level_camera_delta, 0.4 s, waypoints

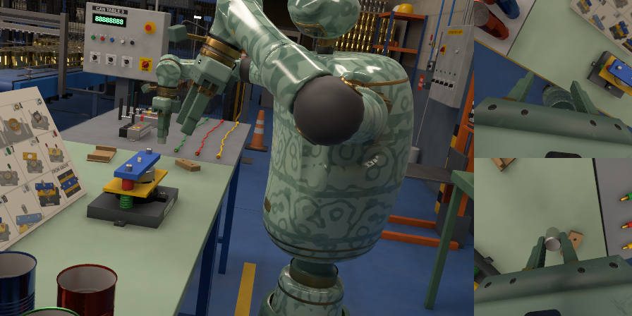R -199 357 1575, -1 100 1, 27 0 96, 27. L -70 170 857, -33 94 -7, -22 0 98, 70. Base. Camera 470, 3 25 97, 99 -13 0

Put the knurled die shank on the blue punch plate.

R498456366499447500473 L500500500 B500500500
